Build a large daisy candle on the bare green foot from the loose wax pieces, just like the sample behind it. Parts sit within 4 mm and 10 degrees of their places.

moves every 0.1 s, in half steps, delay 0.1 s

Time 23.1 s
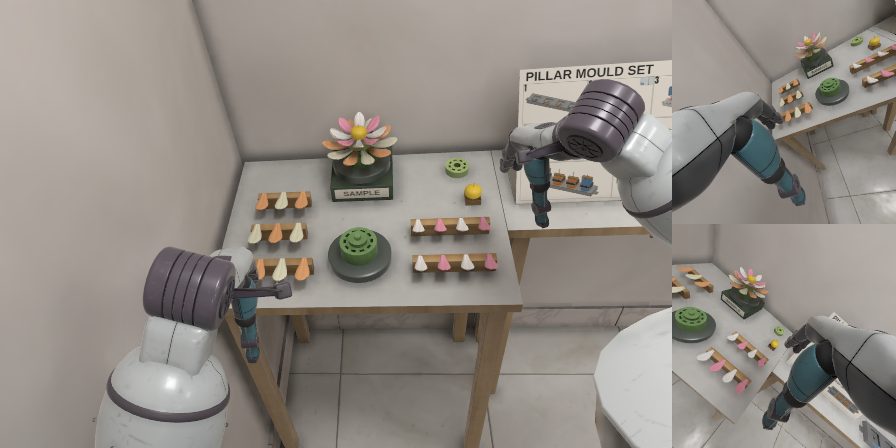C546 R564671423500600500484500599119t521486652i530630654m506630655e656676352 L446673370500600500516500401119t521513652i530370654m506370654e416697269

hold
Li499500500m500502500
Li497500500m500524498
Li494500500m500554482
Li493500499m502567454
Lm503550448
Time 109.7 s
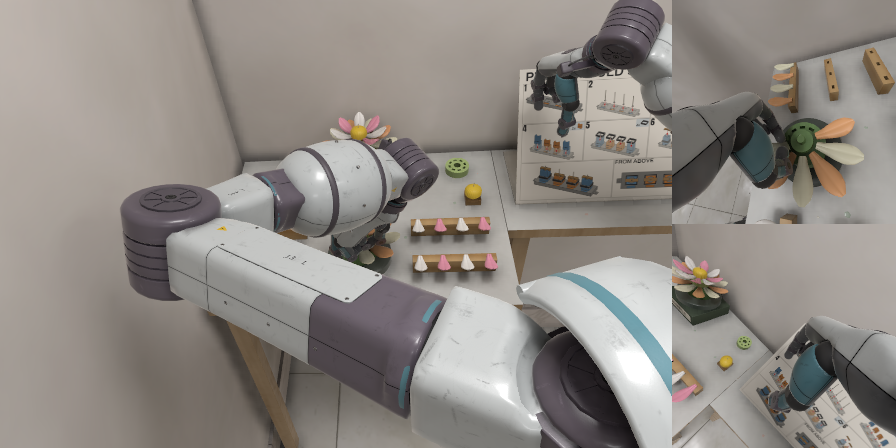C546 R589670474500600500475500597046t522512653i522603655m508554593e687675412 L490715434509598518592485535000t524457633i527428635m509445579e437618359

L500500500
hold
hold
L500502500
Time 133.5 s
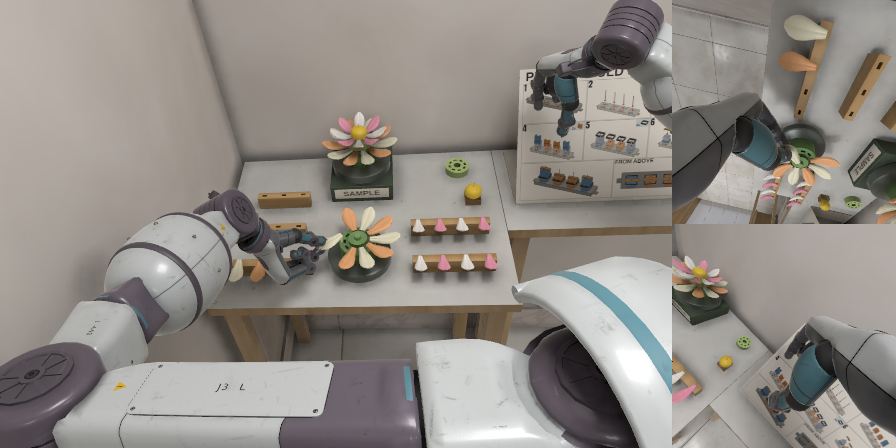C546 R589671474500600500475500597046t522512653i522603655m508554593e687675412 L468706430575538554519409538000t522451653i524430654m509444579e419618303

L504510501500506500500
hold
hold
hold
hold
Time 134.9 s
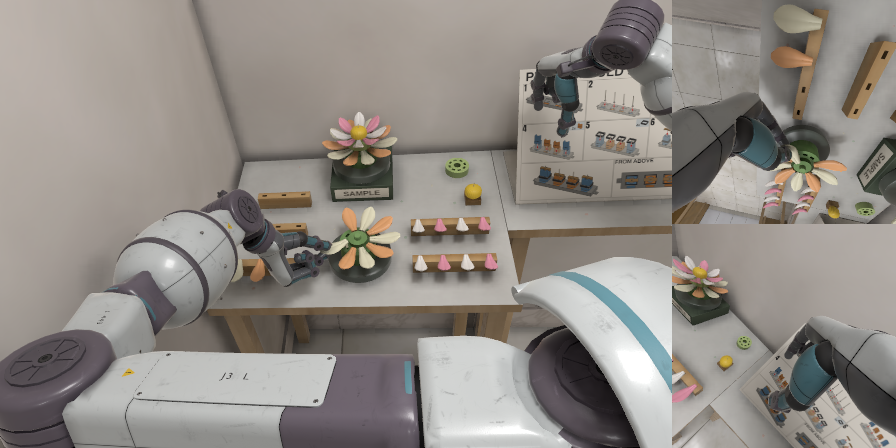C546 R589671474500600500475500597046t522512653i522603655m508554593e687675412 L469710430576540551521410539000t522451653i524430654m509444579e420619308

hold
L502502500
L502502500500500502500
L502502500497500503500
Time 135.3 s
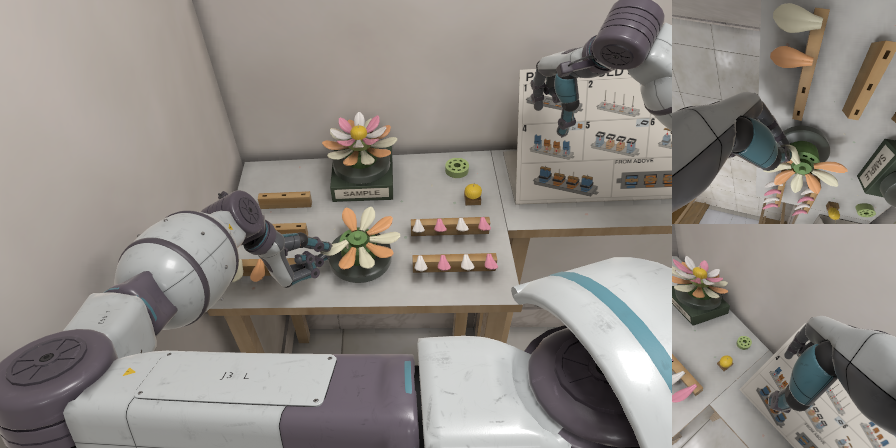C546 R589670474500600500475500597046t522512653i522603655m508554593e687675412 L469710430576540551521411539000t522451653i524430654m509444579e420620308

L501500502494500507500
L501500502494500509500
hold
L500502500
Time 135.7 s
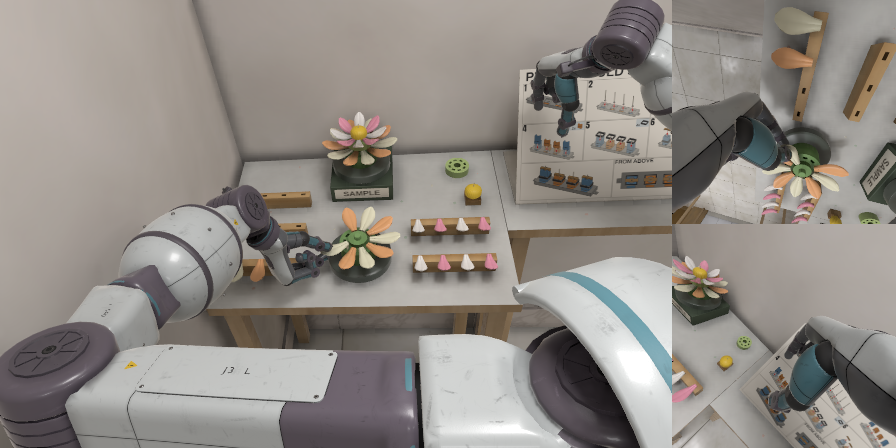C546 R589670474500600500475500597046t522512653i522603655m508554593e687675412 L469711431574546549526413542000t522451653i524430654m509444579e420619310

hold
hold
hold
L500502500499500504500
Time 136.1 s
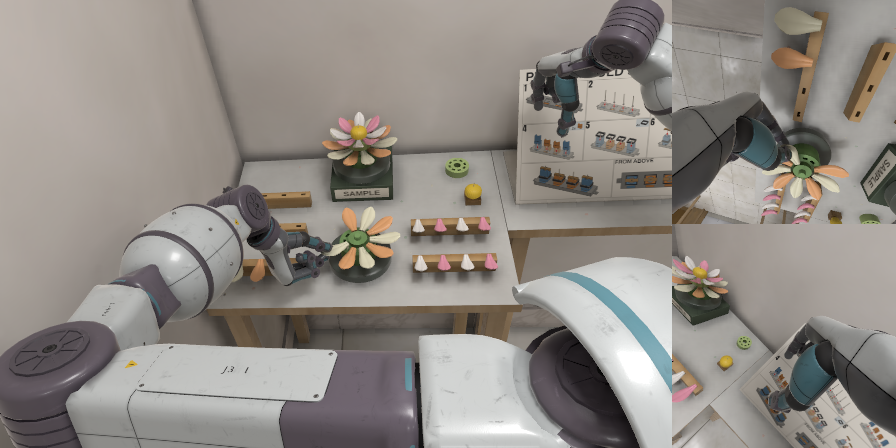C546 R589670474500600500475500597046t522512653i522603655m508554593e687675412 L469711431574546549526413542000t522451653i524430654m509444579e420619310

L500504500497500505500
L500504500494500507500
L500504500494500509500
L500504500496500509500
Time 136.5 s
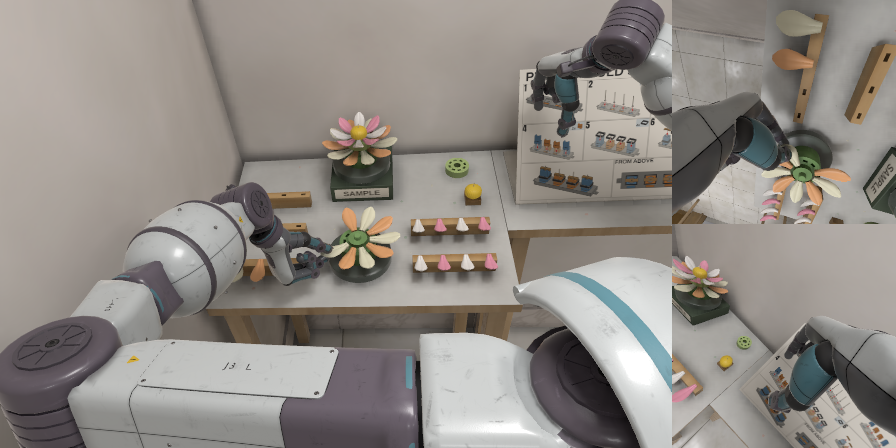C546 R589671474500600500475500597046t522512653i522603655m508554593e687675412 L469712431572551548530416545000t522451653i524430654m509444579e420618312

L500506500496500507500t501493498i501507498
Lt500498499i500503499
Lt500501500i500500499
Li500499500
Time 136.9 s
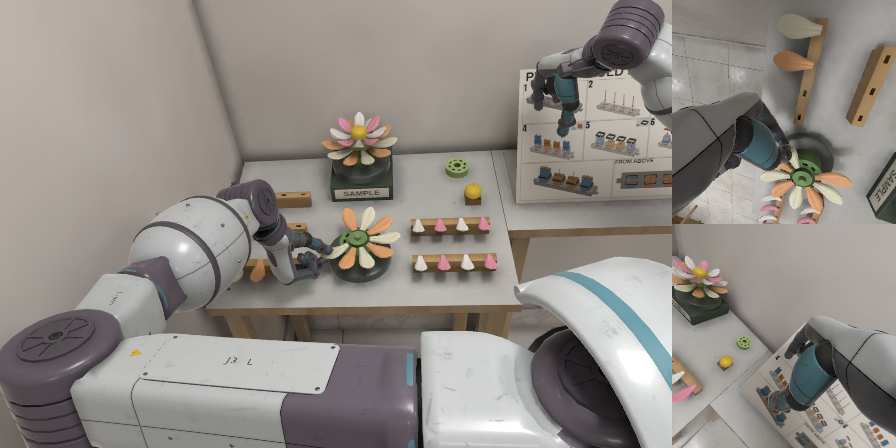C546 R589671474500600500475500597046t522512653i522603655m508554593e687675412 L469713431570554547533418546000t521452653i524429654m509444579e421618313

Lt500501500
Li500499500
Lt501503500i500497500
Lt501504500
hold
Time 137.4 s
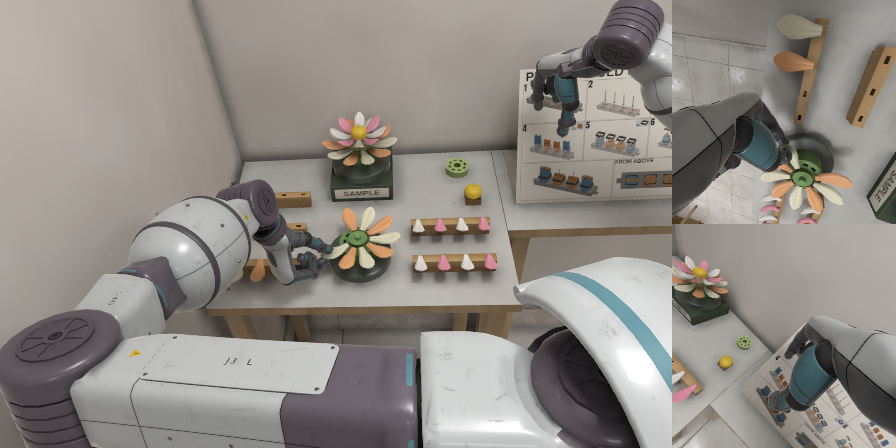C546 R589671474500600500475500597046t522512653i522603655m508554593e687675412 L469713431570554547533418547000t521453653i524428654m509444579e421618313

Lt500504500m500499504
L498498500t499503500i499499500m500502508
L495496497t499503500m500501505
L490494491m500501508
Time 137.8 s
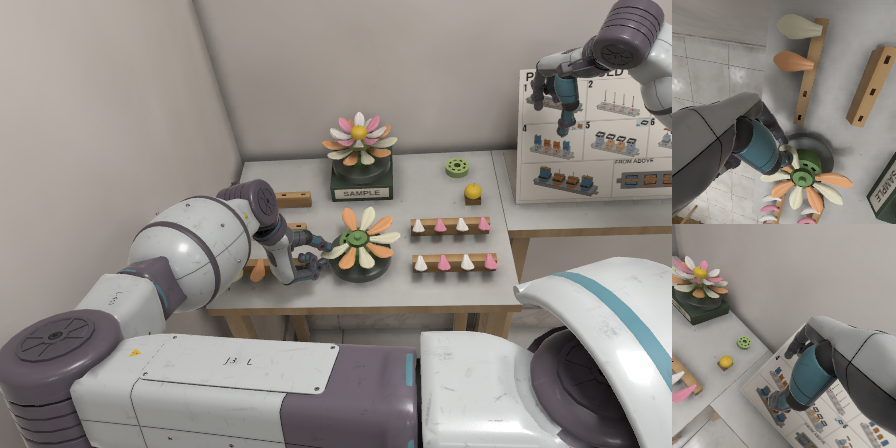C546 R589671474500600500475500597046t522512653i522603655m508554593e687675412 L469713431570554547533418547003t522458653i524425655m509444582e421618313

L481488485500498500500i500499500m500500507
L470482480500494498500
L464482477503480497500
L463484473505464495500m499500502
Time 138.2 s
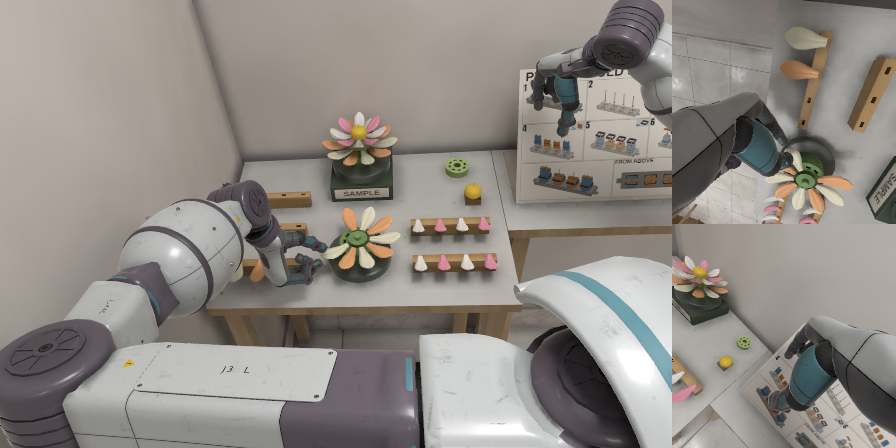C546 R589671474500600500475500597046t522512653i522603655m508554593e687675412 L464710427568553550530417547005t521460653i524424655m509446592e420617306

L464488471510448492500
L464490469515434491500
L462492468516430494500
L457494467516432496500
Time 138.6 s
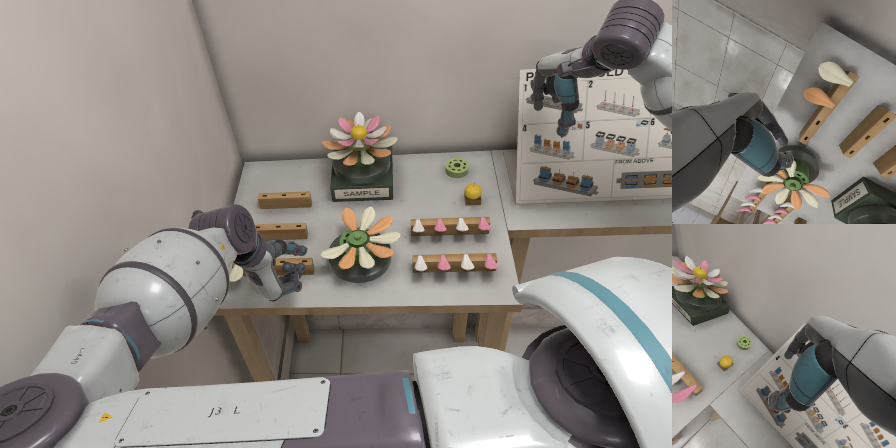C546 R589671474500600500475500597046t522512653i522603655m508554593e687675412 L456707423549547574509413549005t521460653i524424655m508446593e419616292

L443502463513438497500
L433508463513446499500
L433518469510458500500
L444528476506470501500
